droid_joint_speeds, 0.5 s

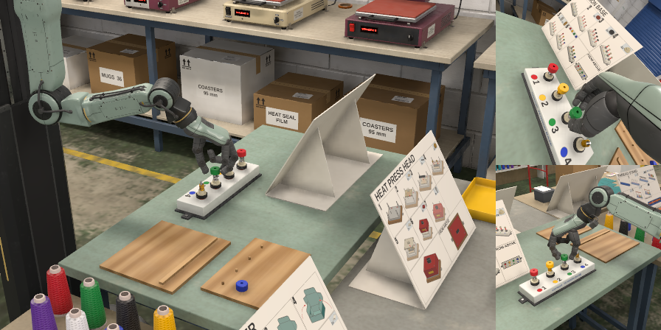R joints -20 -9 114 12 -70 -20, 461 196 99, 1 0 -100, 78 62 0, 31, tips 19 31 149, 30 81 150, 8 82 150, -13 48 80. Torso joints 836. Base. Camera 1587 -1248 988, -52 74 -43, 82 57 -2

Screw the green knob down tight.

[0.28, 0.30, -0.31, 0.70, -0.61, -1.38, 0.73, 0.000, 0.000, 0.000, 0.000, 0.000, 0.000, 0.000, 0.000, 0.000, 0.000, 0.000, 0.000, 0.000, 0.000, 0.000, 0.000]
